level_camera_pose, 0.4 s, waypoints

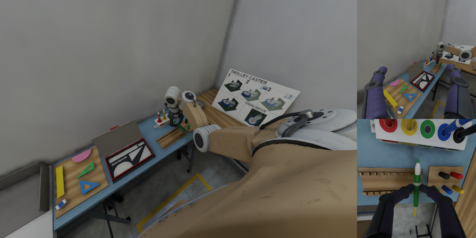R -5 555 490, 9 99 13, 76 -15 63, 8, tips 0 -12 146, 0 13 146. L -435 273 -14, 26 7 96, 96 -8 -25, 126, tips 0 75 146, 0 -74 147. Base. Head -37 46. Camera 1499, 0 72 69, 100 0 0
R499639373509599513576485563008t500500500i500500500 L391568247526507596596492475126t500500500i500500500 B500500500 E500500

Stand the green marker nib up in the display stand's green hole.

R496626375487593535578488561000t500514493i500479490 L391568246526507596596492475126 E500499
